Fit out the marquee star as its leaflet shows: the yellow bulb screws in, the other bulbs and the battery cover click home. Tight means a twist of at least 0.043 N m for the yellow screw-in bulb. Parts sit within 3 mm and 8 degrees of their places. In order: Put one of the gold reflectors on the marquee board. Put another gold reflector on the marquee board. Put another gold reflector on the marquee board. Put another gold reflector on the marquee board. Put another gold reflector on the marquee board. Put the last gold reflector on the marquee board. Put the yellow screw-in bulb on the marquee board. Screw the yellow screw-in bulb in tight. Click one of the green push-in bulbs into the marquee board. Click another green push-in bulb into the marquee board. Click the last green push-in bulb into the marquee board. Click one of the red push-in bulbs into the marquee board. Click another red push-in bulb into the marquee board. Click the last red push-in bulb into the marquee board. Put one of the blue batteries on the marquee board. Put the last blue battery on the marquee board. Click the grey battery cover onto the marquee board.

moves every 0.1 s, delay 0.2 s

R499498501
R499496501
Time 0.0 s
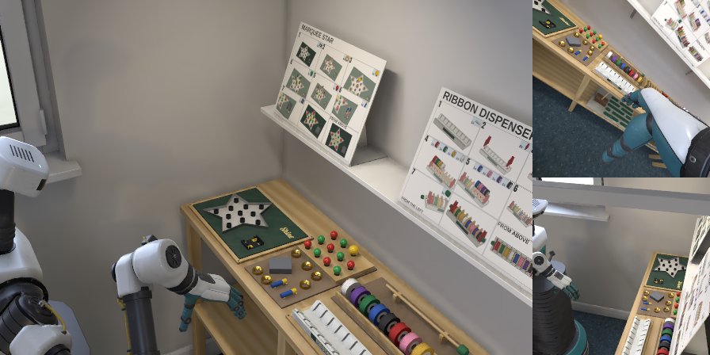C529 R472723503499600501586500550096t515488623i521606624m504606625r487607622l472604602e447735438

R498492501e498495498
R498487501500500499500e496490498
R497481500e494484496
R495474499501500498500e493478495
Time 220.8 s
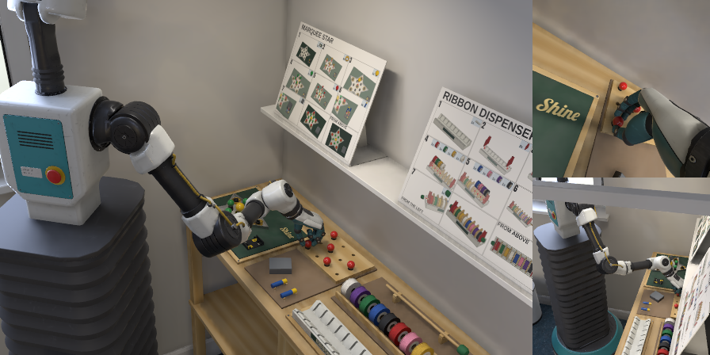C529 R534776649500600500595500531015t515532624i524562625m506563626r490540561l479539556e471716571

R499497500t500510497i499496499m500495498r500501497l500501498
R499495500
R499492500
R499489500r500501499l500501499
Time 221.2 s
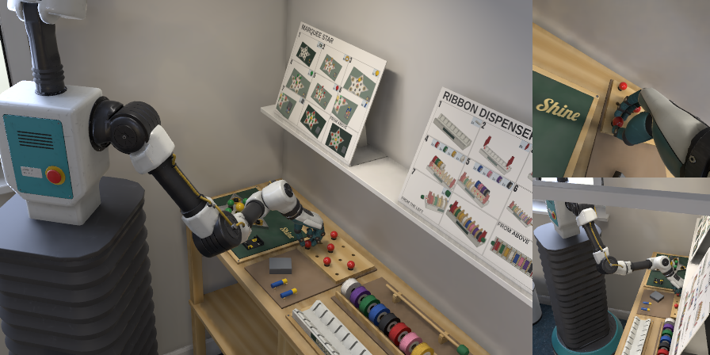C529 R534776649500600500595500531015t515532624i524562625m506563625r490540559l479539554e471716571

R499486500
R499483500r500501499l500501499
R498478502500499500500r499501499l500501499
R496473504500498500500
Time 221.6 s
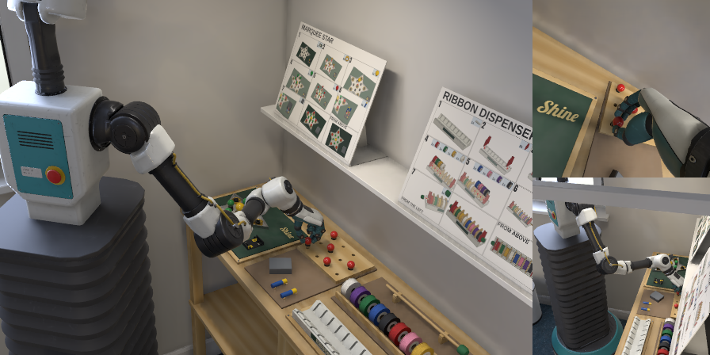C529 R534773649500600500595500531015t515532624i524562625m506563626r490541557l478541552e472715569

R488475514500493500500r500501499
R475483528500486500500
R463492542500479500500
R456496550500475500500
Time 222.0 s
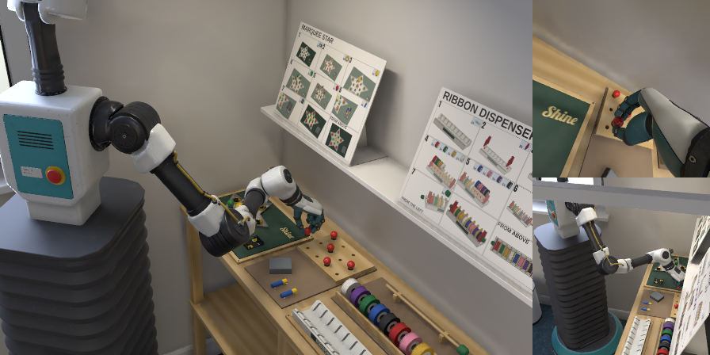C529 R533764651500600500594500535015t515532624i524562625m506563626r490542556l478542551e475712568

R454498553500474500500
R454499554500473500500
R454499554500473500500
R453499554500473500500
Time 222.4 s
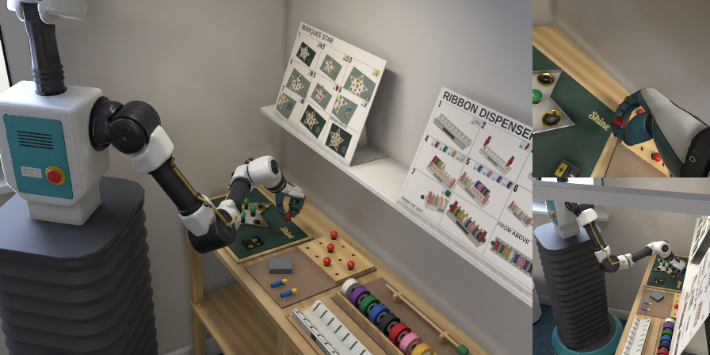C529 R517762669500600500578500562015t515532624i524562625m506563626r490543556l478542551e465719579

R453498554500473500500
R453498554500472500500
R454498552501473500500
R454499551501474500500
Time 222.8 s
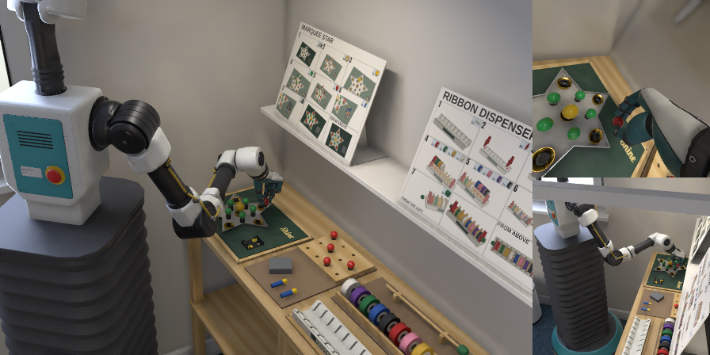C529 R498762691500600499550501587015t515532624i524562625m506563626r490543556l478542551e453722597

R460501545500477500500
R468505536500480500500
R479510523500485500500
R489513510501489500500
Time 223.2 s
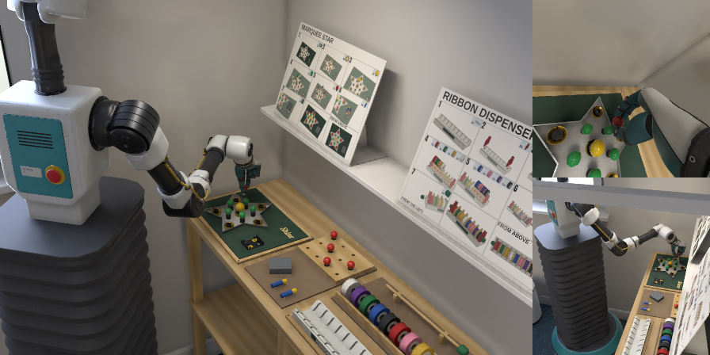C529 R481763711500600499517501599015t515532624i524562625m506563626r490543556l478542551e445717615

R496512502501494500500
R499508498
R500503499
R499501499
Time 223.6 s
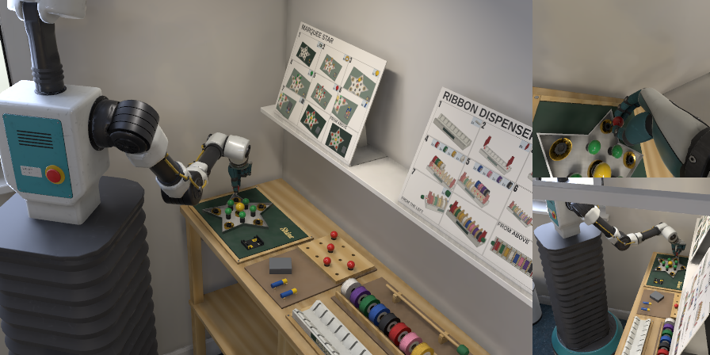C529 R475768717500600500500500600015t515532624i524562625m506563626r490543556l478542551e444713621

R499500499
hold
hold
hold
